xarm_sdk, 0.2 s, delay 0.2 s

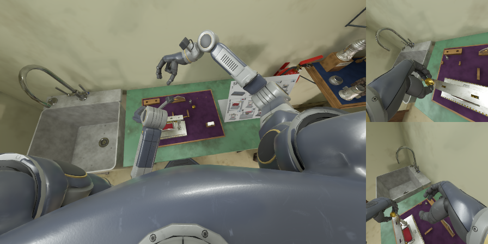R 501 14 378, -41 49 -77, 77 64 0, 40, tips 15 19 124, 24 74 125, 6 75 125, -10 40 66, -21 39 60. L 365 121 253, 0 0 -100, -74 -67 0, 17, tips 15 -30 124, 24 -62 126, 7 -61 125, -10 -40 62, -21 -40 56. Base. Head -9 67. Camera 91 -10 824, 38 -6 -92, -15 -99 0
right.set_servo_cartesian([501.1, 14.0, 378.0, -179.7, -39.8, 129.9])
right.set_gripper_position(357)
right.move_thumb(15.3, 19.0, 124.3)
right.move_index(23.6, 74.1, 125.3)
right.move_middle(6.2, 74.6, 125.3)
right.move_ring(-9.8, 40.4, 66.2)
right.move_little(-21.1, 38.9, 59.7)
left.set_servo_cartesian([364.5, 120.9, 252.8, -179.7, 0.1, -48.0])
left.set_gripper_position(147)
left.move_thumb(15.3, -30.0, 124.5)
left.move_index(24.2, -62.0, 125.6)
left.move_middle(6.6, -61.3, 125.2)
left.move_ring(-9.6, -40.3, 62.0)
left.move_little(-20.9, -39.7, 55.6)
base.move(0.0, 0.0, 0.0)
head.move(-8.9, 67.3)

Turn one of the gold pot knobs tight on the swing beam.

right.set_servo_cartesian([501.0, 14.6, 378.0, -179.7, -39.8, 129.9])
right.set_gripper_position(356)
right.move_thumb(15.4, 18.7, 124.4)
right.move_middle(6.2, 74.7, 125.2)
right.move_ring(-9.8, 40.5, 66.2)
right.move_little(-20.9, 38.9, 59.7)
left.set_servo_cartesian([365.1, 120.7, 253.5, -179.6, 0.0, -79.5])
left.set_gripper_position(14)
left.move_thumb(16.6, -44.4, 120.4)
left.move_index(22.5, -53.6, 122.7)
left.move_middle(5.7, -54.2, 123.1)
left.move_ring(-9.5, -40.8, 57.8)
left.move_little(-20.9, -39.9, 52.9)
base.move(0.2, 0.0, 0.0)
head.move(-8.8, 67.2)
